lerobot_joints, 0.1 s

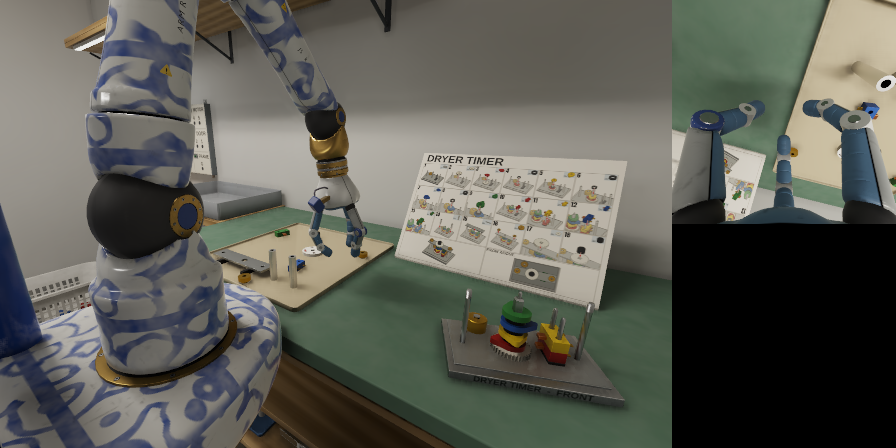R joints -18 7 -21 132 -6 36 -71, 399 -41 94, 9 -11 -99, 31 95 -8, 50, tips 0 -33 146, 28 16 147, -28 16 146. Torso joints 523. Base. Camera -96 -367 320, 79 55 -29, 57 -82 0
{"j1.pos": -17.5, "j2.pos": 7.4, "j3.pos": -21.0, "j4.pos": 131.9, "j5.pos": -6.0, "j6.pos": 35.8, "j7.pos": -70.8, "grip.pos": 35, "thumb_x.pos": 0.0, "thumb_y.pos": -33.1, "thumb_z.pos": 146.2, "index_x.pos": 28.5, "index_y.pos": 16.4, "index_z.pos": 146.6, "middle_x.pos": -28.2, "middle_y.pos": 16.2, "middle_z.pos": 146.5, "t1.pos": 522.6, "forward.pos": 0.0, "left.pos": 0.0, "turn_left.pos": 0.0}

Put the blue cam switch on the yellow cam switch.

{"j1.pos": -24.6, "j2.pos": 9.7, "j3.pos": -17.3, "j4.pos": 131.1, "j5.pos": -7.4, "j6.pos": 36.0, "j7.pos": -56.8, "grip.pos": 35, "thumb_x.pos": 0.0, "thumb_y.pos": -32.4, "thumb_z.pos": 146.3, "index_x.pos": 28.6, "index_y.pos": 16.4, "index_z.pos": 146.5, "middle_x.pos": -28.4, "middle_y.pos": 16.2, "middle_z.pos": 146.4, "t1.pos": 522.6, "forward.pos": 0.0, "left.pos": 0.0, "turn_left.pos": 0.0}
